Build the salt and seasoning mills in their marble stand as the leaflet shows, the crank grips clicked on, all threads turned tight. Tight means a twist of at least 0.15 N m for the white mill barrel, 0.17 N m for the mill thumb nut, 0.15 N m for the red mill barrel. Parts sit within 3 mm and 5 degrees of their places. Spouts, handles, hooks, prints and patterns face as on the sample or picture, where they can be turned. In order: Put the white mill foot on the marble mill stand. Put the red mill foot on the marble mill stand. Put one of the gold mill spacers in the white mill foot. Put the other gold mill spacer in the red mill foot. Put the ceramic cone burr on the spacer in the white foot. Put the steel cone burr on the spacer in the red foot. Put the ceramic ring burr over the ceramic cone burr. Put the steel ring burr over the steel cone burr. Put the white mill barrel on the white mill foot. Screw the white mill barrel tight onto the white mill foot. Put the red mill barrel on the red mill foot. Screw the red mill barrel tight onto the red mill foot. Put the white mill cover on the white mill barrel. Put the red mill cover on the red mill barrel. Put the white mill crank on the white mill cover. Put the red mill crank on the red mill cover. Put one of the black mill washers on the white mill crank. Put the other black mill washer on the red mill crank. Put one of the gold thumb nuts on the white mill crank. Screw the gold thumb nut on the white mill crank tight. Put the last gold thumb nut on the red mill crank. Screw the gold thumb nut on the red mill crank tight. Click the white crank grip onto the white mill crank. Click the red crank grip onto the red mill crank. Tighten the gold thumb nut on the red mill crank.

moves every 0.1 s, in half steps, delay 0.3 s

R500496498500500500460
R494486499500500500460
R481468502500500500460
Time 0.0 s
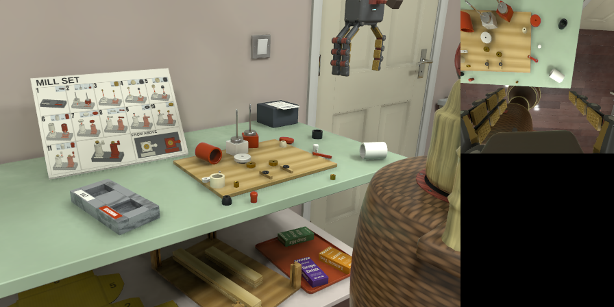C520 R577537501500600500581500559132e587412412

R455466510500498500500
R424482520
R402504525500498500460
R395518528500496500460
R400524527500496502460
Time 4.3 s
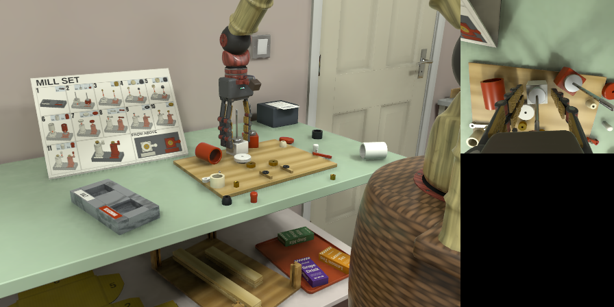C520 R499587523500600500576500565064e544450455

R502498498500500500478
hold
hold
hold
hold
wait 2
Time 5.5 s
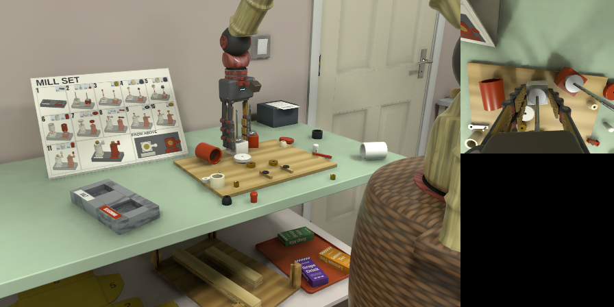C520 R499587522500600500576500565047e544450455

hold
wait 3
R502470498
R500444498
R495420495
R487420485500498500500
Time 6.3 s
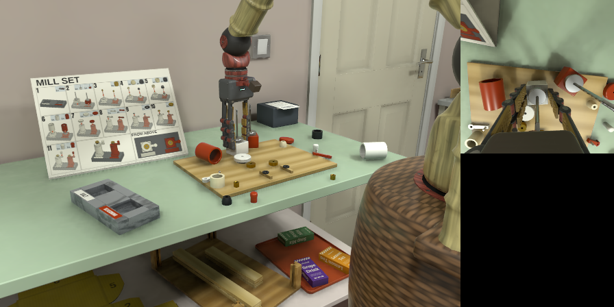C520 R499587522500600500576500565046e544449454

R465434463
R441458444500498500500
R427480430500498500500
R425492430
R429498431498498500500
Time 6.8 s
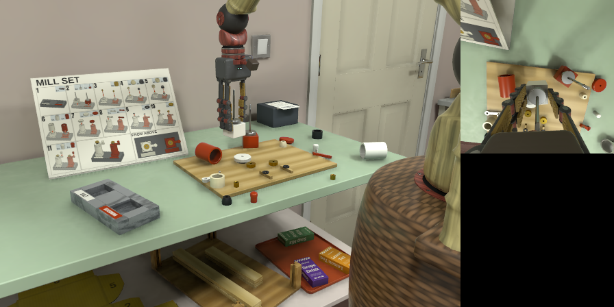C520 R493570516500600500575500566046e545441446

R431500431
R431500431500496502500
R431500431
R429498433
R429500433
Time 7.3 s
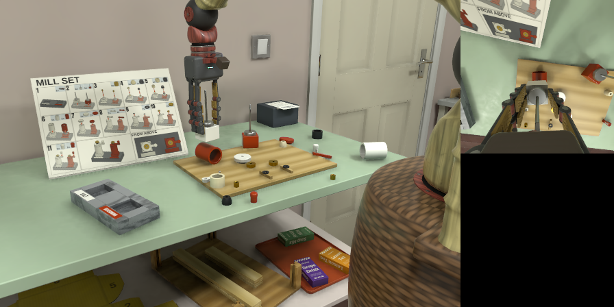C520 R473570498501600500574499567046e536440437

R429500433498498502500
R431500431
R431498431500496500500
R431500431
R427500430500498502500
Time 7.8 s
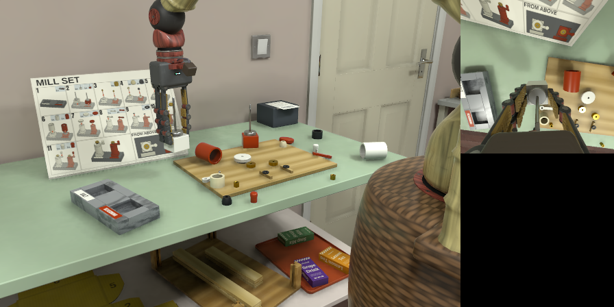C520 R456571483500600500573500568046e526443430

R426500428500498502500
R424500428
R424502426500498502500
R431504433498498502500
R443504444
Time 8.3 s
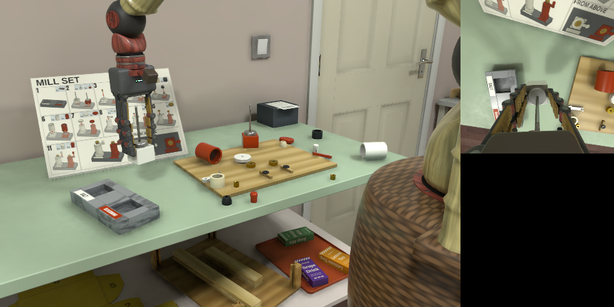C520 R435572463501600501572499570046e516447421

R462510461500498502500
R477514474
R492510488
R499506496
hold
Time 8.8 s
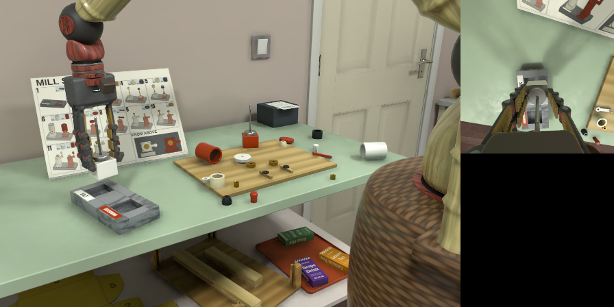C520 R422576450501600500570499571046e508453416

hold
hold
hold
hold
hold
hold
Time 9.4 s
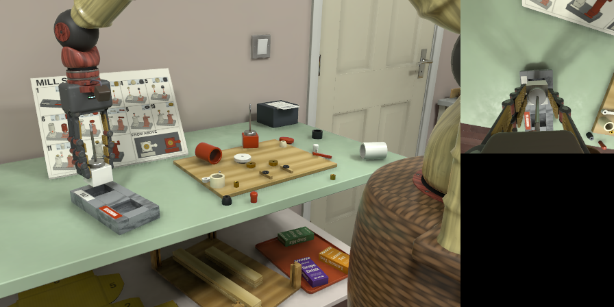C520 R421577449500600500570500571046e507454416

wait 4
R502504498500500492500
R501514496501500486500
R500518498
R500514498
R504506499
R504502499
R500500500
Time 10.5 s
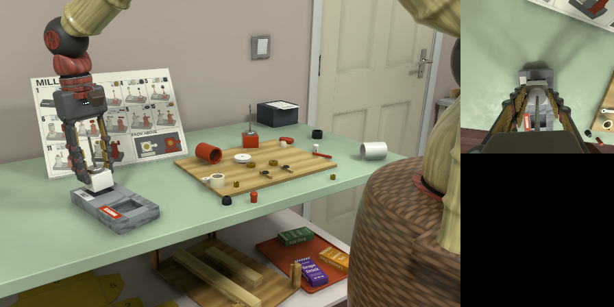C520 R420581449507600501570495571046e503459416

R496500501500500502500
R498500500499500504500
R504498501500500508500
R508498500500500510500
R508498500500500508500
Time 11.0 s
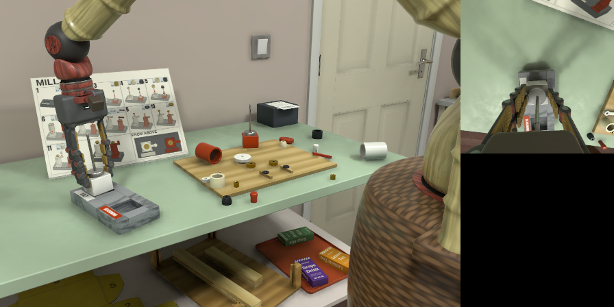C520 R420583449505600500570496571046e503460416

R506504499
R504510499500500502500
R504512499
R506508499
R504500499
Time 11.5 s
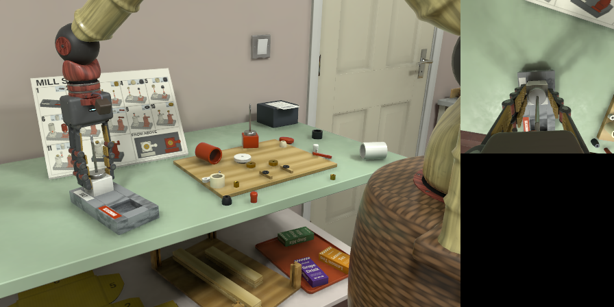C520 R421585449500600500570500571046e505458417

R504496499
hold
hold
R502496498500500500512
hold
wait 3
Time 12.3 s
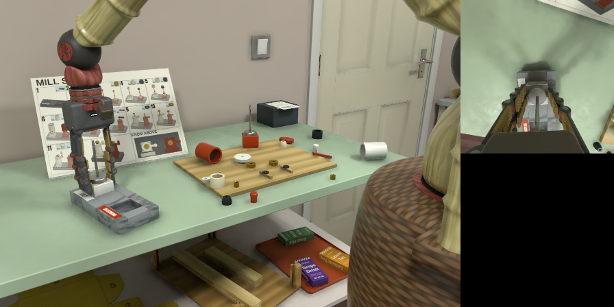C520 R421586449500600500570500571046e505459417

hold
hold
hold
R504470499500500500505
R504442499
R502410500
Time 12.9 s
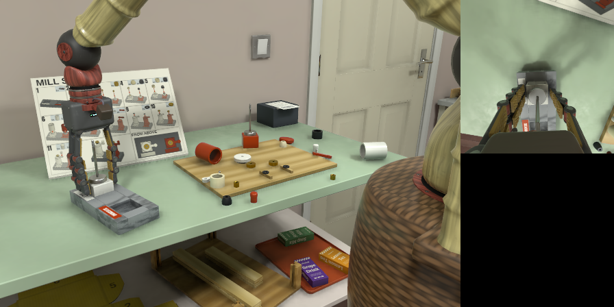C520 R421586449500600500570500571059e504459417

R504396499
R502384500
R506388501
R514404511500504500500
R527422525500508500500
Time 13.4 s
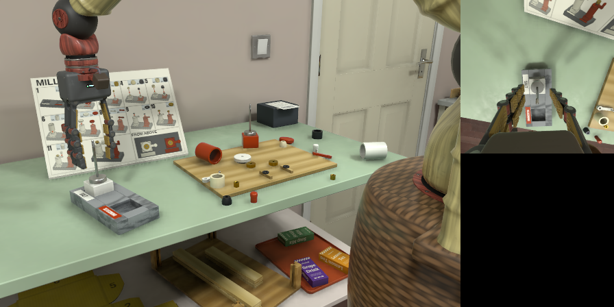C520 R421565449500600500570500571059e510449415

R549448546500512500500
R566468564500514500500
R576486572498516498500
R578492575498516498500
R578498573500516498500
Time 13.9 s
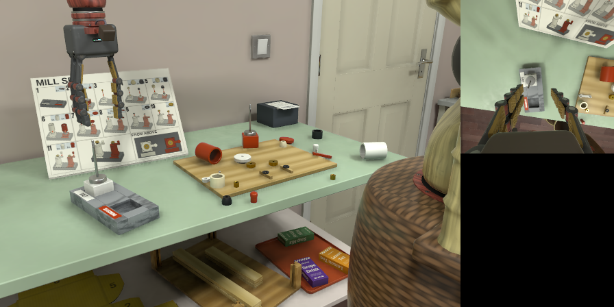C520 R429549457499600500575500566064e520439416

R578498575502516500500
R578500573502516500500
R578498575500516500500
R578500575500518498500
R578500575500518498500
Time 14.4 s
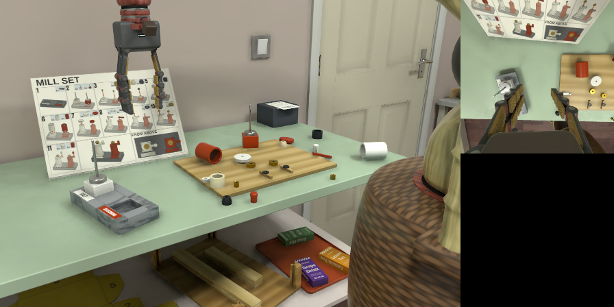C520 R448548477499600500584501554064e530435424

R576500574500516498500
R578500573500516500500
R578500575502516500500
R578500575502516498500
R578498575500516498500
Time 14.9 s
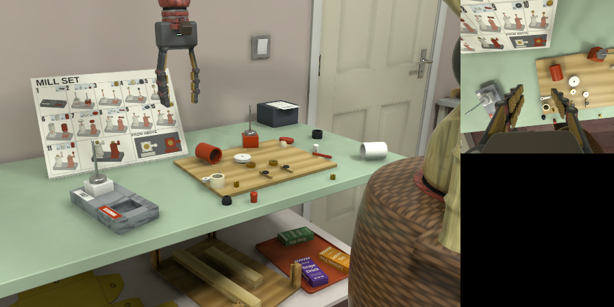C520 R469550498499600499592501540064e538434432

R578500575500516500500
R579500577500516500500
R581500578502518498500
R581498580502518498500
R581500578502518498500
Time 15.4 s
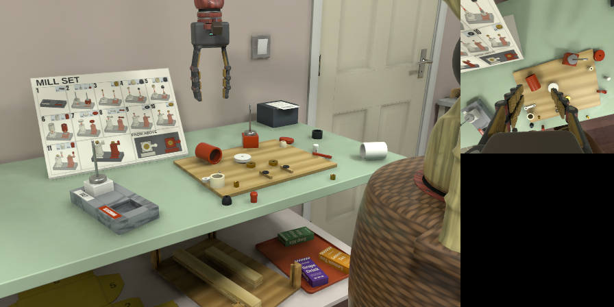C520 R486550516499600499596501528064e546435441

R576502572500516500500
R568504564500514500500
R551510548500510500500
R534514532502508498500
R517516514502506498500
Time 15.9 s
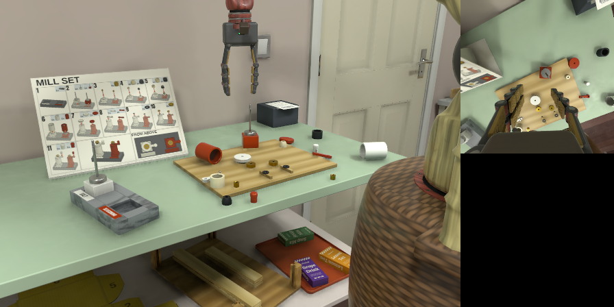C520 R505551535500600499599501513064e553439451

R506510501
hold
hold
R500496498
hold
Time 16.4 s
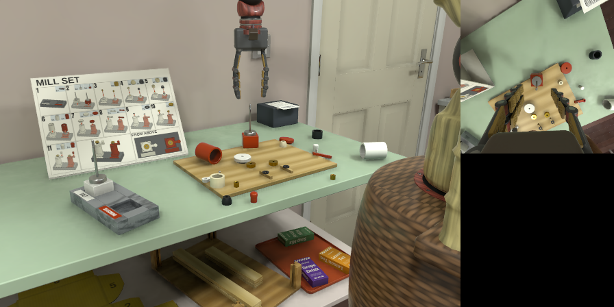C520 R510555540500600500600500509064e554441454

hold
hold
R500496498
R498496498
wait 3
R503524497
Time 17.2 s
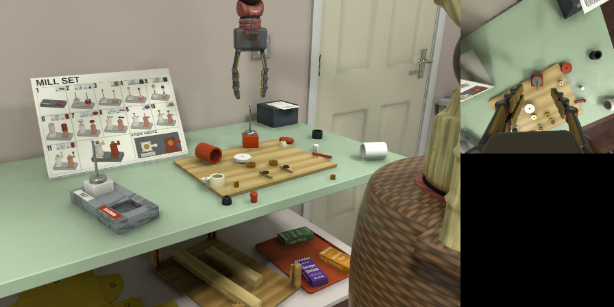C520 R509555540500600500600500509064e554441454

R501552496
R501582496
R498590500
R500588498
R502578498
R503564497
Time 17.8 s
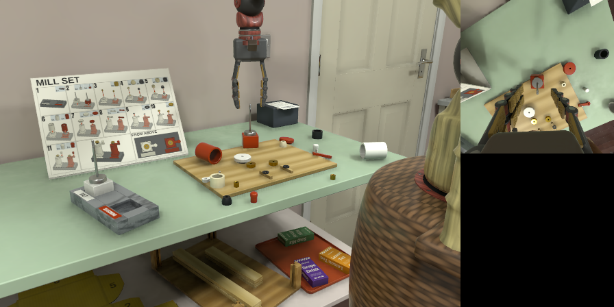C520 R509567540500600500600500509064e552448458

R503552497
R500536498
R500524498
R500510498
hold
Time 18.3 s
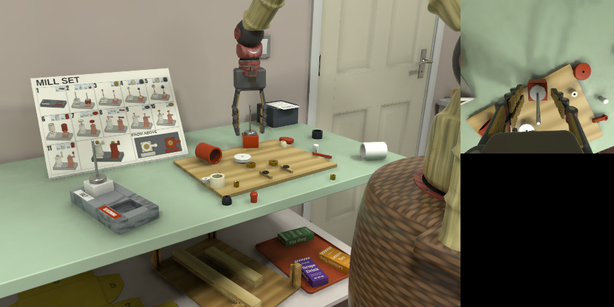C520 R509586540500600500600500509064e550456463

hold
hold
hold
R502496498500500500478
hold
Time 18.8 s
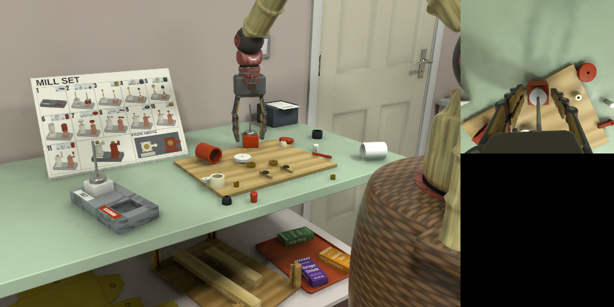C520 R509588540500600500600500509064e549457463

hold
hold
hold
hold
hold
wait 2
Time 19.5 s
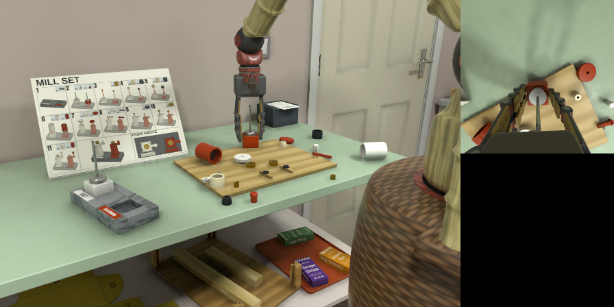C520 R509588540500600500600500509047e549456463

hold
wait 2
R500472498
R500444498
R497420493502498502500
R492418480500496500500
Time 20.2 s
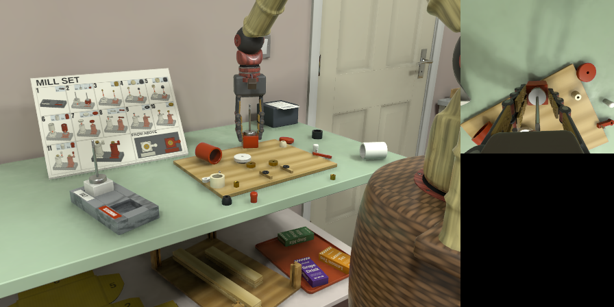C520 R509588539500600500600500509047e550456463

R473434455500490500500
R457456429500486500500
R446480410498484500500
R443490405498484500500
R445496408498484500500
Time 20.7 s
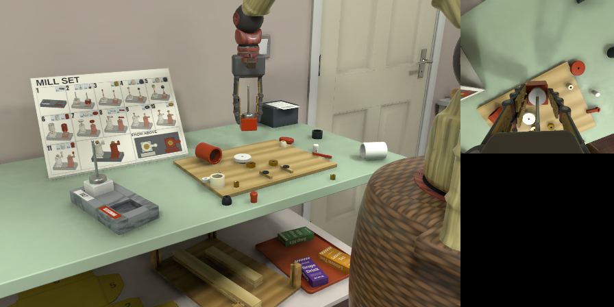C520 R506571534499600500599501514047e550445453

R448498412500484500500
R450500413500484500500
R450500413500486502500
R450500413498486502500
R449498415498484502500
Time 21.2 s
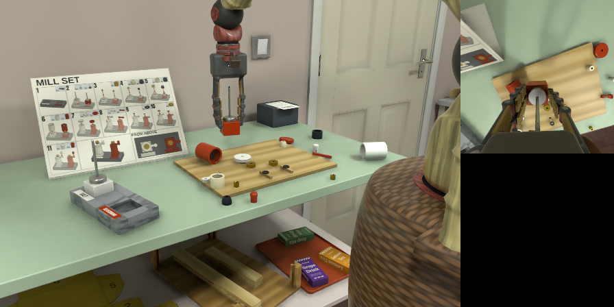C520 R490570509500600501596499529047e544439441

R449500415498484500500
R450500413500486500500
R450498413500486502500
R452498413500484502500
R451500415498484502500
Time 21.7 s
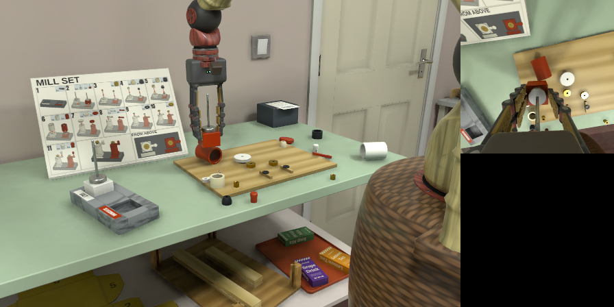C520 R478571489501600500592499540047e538436431

R449500415498484500500
R449500415498484500500
R448500411500484502500
R447498408500484502500
R445498406500484502500
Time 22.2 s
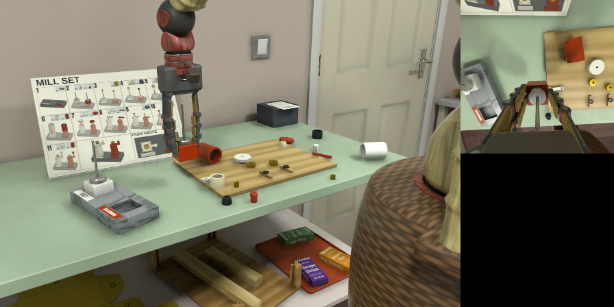C520 R464572467501600500585499552047e532436421

R445498406498484500500
R447500408498484500500
R452502420500486502500
R460508432500488502500
R474510451500490502500
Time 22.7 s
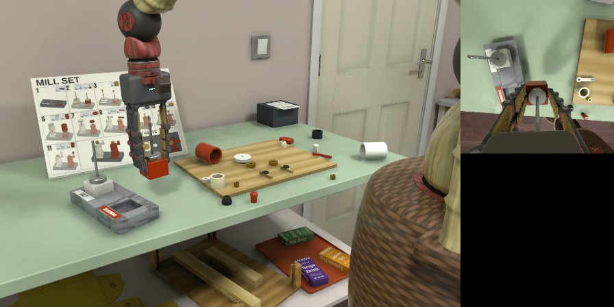C520 R450573443501600501577499564047e524437410

R484512470498492502500
R495512487
R501506496
R502500498
hold
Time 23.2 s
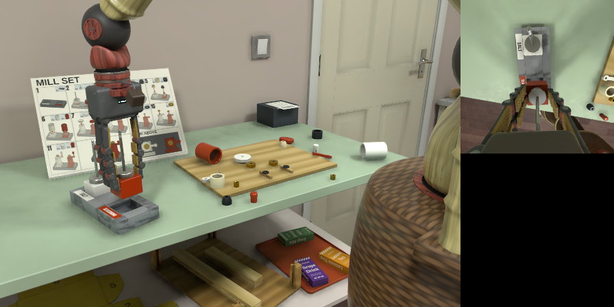C520 R441577429500600500570500571047e520440405

hold
hold
hold
R504494501
R506494501
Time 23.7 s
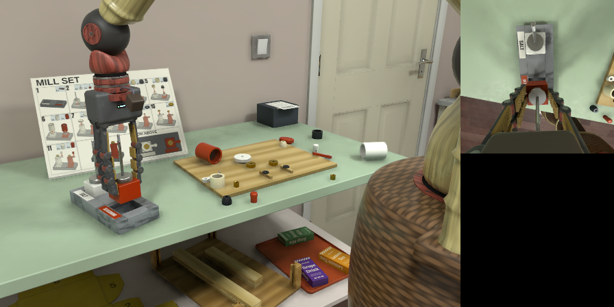C520 R441578429500600500570500571047e519440405

Re485502503
R504496501
hold
R502496500500498500500
hold
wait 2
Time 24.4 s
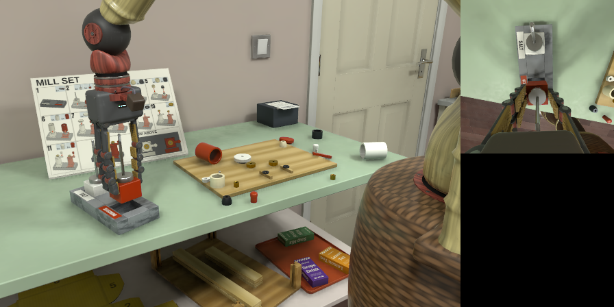C520 R442578429500600500570500571047e519440405

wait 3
R500504498508500500500
R498514498516500502500
R498518498514500501500
R500512498
R504508501
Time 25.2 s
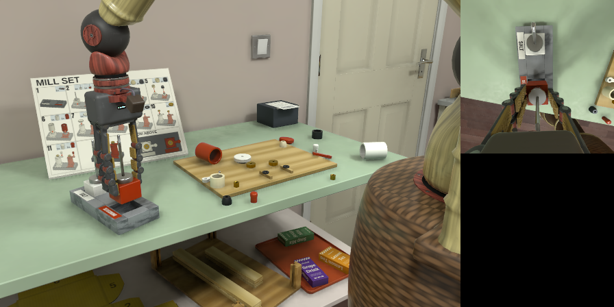C520 R441579429500600505570496571047e518440404

R506506501
R505502497
R502498492498500500500
R502498492494500499500
R502500498492500500500
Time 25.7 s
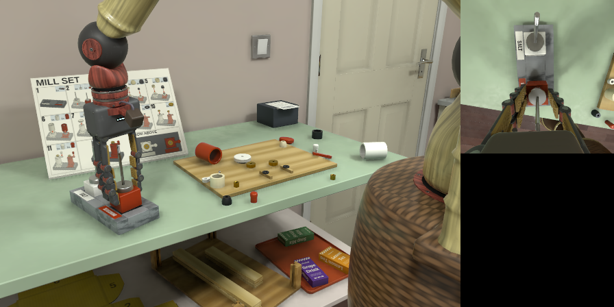C520 R441583429500600507570495571047e517442403

R503500503491500502500
R503500505492500500500
R503504503
R502508502
R504510501
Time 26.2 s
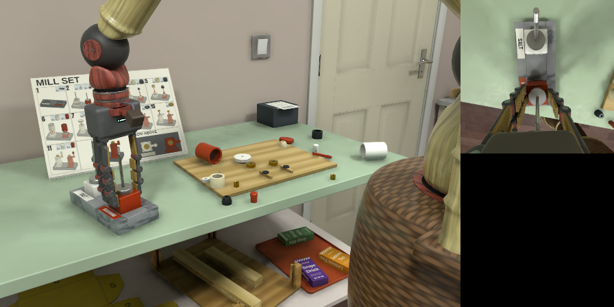C520 R441584429500600501570499571047e516443405

R504506501
R504502501
hold
hold
R502498500500500500512
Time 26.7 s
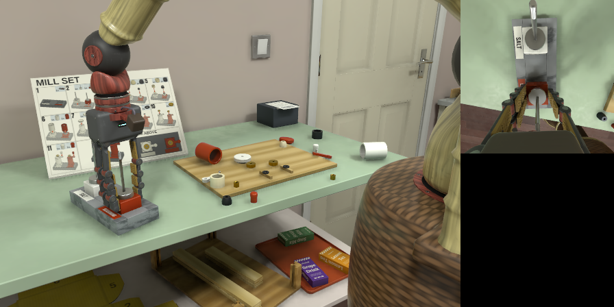C520 R441587429500600501570500571047e515444406

hold
hold
hold
R504496499
hold
hold
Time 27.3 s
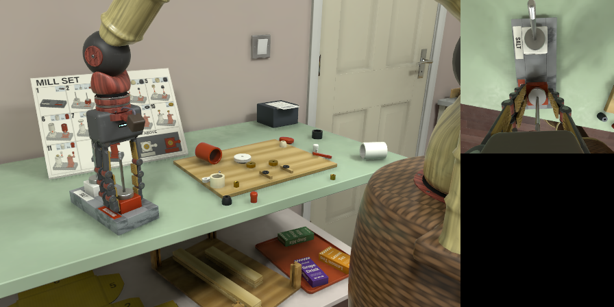C520 R441587429500600500570500571057e515445407

hold
hold
R502470500
R502440500
R502406500
R504392499
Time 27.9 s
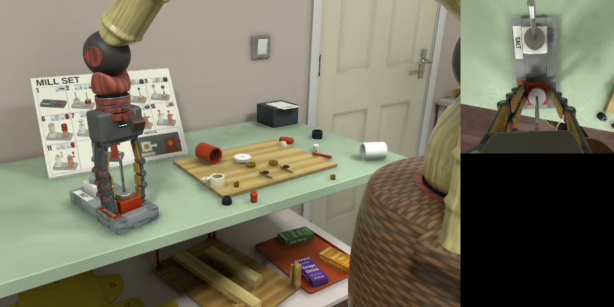C520 R441587429500600500570499571059e515444406

R502382500
R504388501500500500500
R517410506
R536436512
R566468525
